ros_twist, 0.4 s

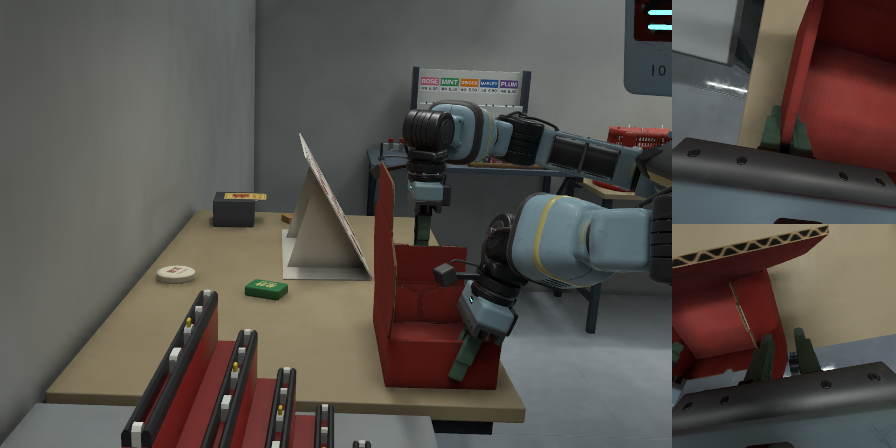R 594 -147 144, 0 0 -100, 3 -100 0, 27. L 561 120 32, 33 0 -94, 3 -100 1, 9. Base. Camera 744 1088 484, 0 -97 -24, -100 -1 4

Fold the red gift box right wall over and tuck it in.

right_twist: {linear: {x: 0.000, y: 0.047, z: -0.043}, angular: {x: -0.02, y: -0.01, z: 0.00}}
right_gripper: {position: 0.056}
left_twist: {linear: {x: 0.000, y: 0.000, z: 0.000}, angular: {x: 0.00, y: 0.00, z: 0.00}}
left_gripper: {position: 0.000}
cmd_vel: {linear: {x: 0.000, y: 0.000}, angular: {z: 0.000}}
